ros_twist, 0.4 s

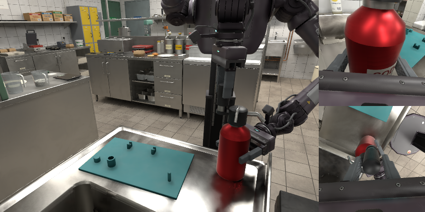R 497 -25 1128, 0 -1 -100, -95 -30 0, 43. L 512 12 946, 63 -75 -17, -77 -64 0, 84. Base. Camera 1043 -62 1299, -89 -24 -38, -25 97 -3

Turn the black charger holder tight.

right_twist: {linear: {x: -0.001, y: 0.000, z: 0.001}, angular: {x: 0.02, y: 0.01, z: 2.18}}
right_gripper: {position: 0.043}
left_twist: {linear: {x: 0.000, y: 0.000, z: 0.000}, angular: {x: 0.00, y: 0.00, z: 0.00}}
left_gripper: {position: 0.060}
cmd_vel: {linear: {x: 0.000, y: 0.000}, angular: {z: 0.000}}
